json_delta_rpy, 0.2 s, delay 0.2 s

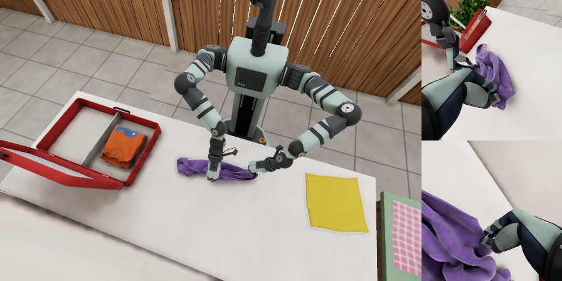R 580 -21 68, 4 1 -100, 99 11 4, 2, tips 13 23 104, 18 37 104, 3 37 105, -11 39 102. L 483 142 74, 0 0 -100, -23 97 0, 0, tips 12 -29 105, 18 -41 105, 3 -40 106, -11 -38 103. Base. Camera 920 77 1082, -46 -16 -87, -33 94 0

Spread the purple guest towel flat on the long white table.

{"right": {"position": {"x": 0.5, "y": -5.1, "z": 4.9}, "rotation": {"roll": 0.3, "pitch": 0.3, "yaw": 2.0}, "grip": 0.00}}
